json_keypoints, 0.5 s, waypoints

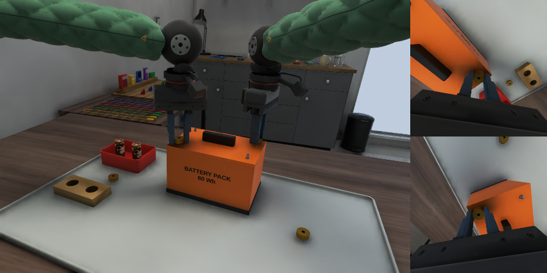R 933 -176 151, -1 0 -100, -99 14 1, 24. L 839 -12 150, 0 1 -100, -59 81 1, 23. Camera 333 -270 389, 86 33 -38, 38 -93 5
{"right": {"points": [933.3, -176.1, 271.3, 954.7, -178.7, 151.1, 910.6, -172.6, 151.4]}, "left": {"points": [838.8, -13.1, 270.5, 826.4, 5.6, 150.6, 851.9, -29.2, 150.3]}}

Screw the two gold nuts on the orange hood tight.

{"right": {"points": [934.4, -177.2, 270.4, 959.0, -162.1, 150.1, 907.4, -191.7, 150.6]}, "left": {"points": [839.0, -15.0, 269.8, 812.4, -7.2, 150.1, 863.3, -22.5, 149.6]}}
